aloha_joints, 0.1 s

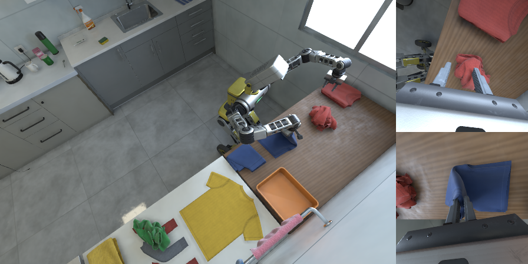R joints 128 35 -111 105 -57 72 76, 412 -82 145, 5 22 -97, -23 -95 -22, 11. L joints 124 61 -100 85 105 -111 -64, 435 376 202, 0 0 -100, 100 1 0, 51. Torso joints 240. Base. Camera 507 -866 1345, -43 29 -86, 73 67 -14
[2.166, 1.067, -1.744, 1.483, 1.833, -1.937, -1.121, 0.46, 2.236, 0.605, -1.944, 1.835, -0.989, 1.257, 1.329, 0.10, 0.240, 0.000, 0.000, 0.000]

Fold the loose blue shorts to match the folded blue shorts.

[2.166, 1.066, -1.744, 1.484, 1.832, -1.937, -1.120, 0.46, 2.230, 0.710, -1.954, 1.907, -1.015, 1.227, 1.304, 0.06, 0.240, 0.000, 0.000, 0.000]
